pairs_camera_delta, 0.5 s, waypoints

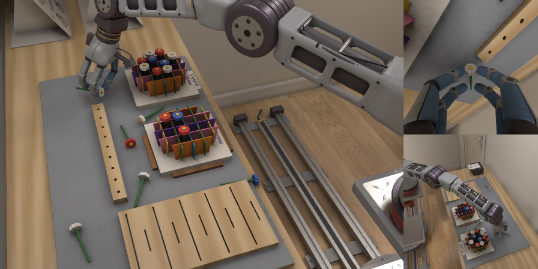R -284 -131 1165, -34 72 61, -43 45 -78, 20, tips 19 -17 147, 18 19 147, -18 15 146, -18 -15 146. Base. Camera 777, 0 -72 -70

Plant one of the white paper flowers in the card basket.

position x=+74 y=-9 z=-76 rotation rx=-13.4 ry=+19.6 rz=-4.0 grip=-15 thumb thumb_x=+0 thumb_y=+2 thumb_z=-1 index index_x=+0 index_y=-3 index_z=-1 middle middle_x=+0 middle_y=+0 middle_z=+0 ring ring_x=+0 ring_y=+0 ring_z=+0 | base forward=+0 left=+0 turn_left=+0.0
